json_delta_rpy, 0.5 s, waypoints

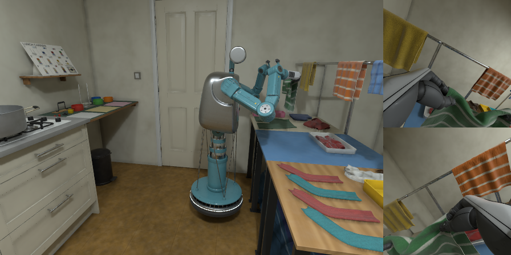R 490 -108 1231, 25 91 -34, 97 -26 0, 0, tips 15 42 126, 20 53 126, 3 49 126. L 492 103 1230, 24 -91 -35, -97 -25 0, 0, tips 15 -38 126, 21 -51 126, 5 -50 125. Base. Camera 74 -1643 1322, -17 94 -29, 98 18 0

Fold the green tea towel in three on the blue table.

{"right": {"position": {"x": -0.2, "y": 0.0, "z": -3.6}, "rotation": {"roll": 0.0, "pitch": 1.5, "yaw": 0.0}, "thumb": {"thumb_x": 2.8, "thumb_y": 23.7, "thumb_z": -8.8}, "index": {"index_x": -0.4, "index_y": -17.1, "index_z": -6.9}, "middle": {"middle_x": 1.3, "middle_y": -7.8, "middle_z": -4.2}}, "left": {"position": {"x": -0.1, "y": 0.0, "z": -4.6}, "rotation": {"roll": 0.0, "pitch": 1.0, "yaw": 0.0}, "thumb": {"thumb_x": 2.2, "thumb_y": -23.7, "thumb_z": -8.9}, "index": {"index_x": -1.2, "index_y": 15.1, "index_z": -6.0}, "middle": {"middle_x": 0.3, "middle_y": 6.0, "middle_z": -3.2}}}
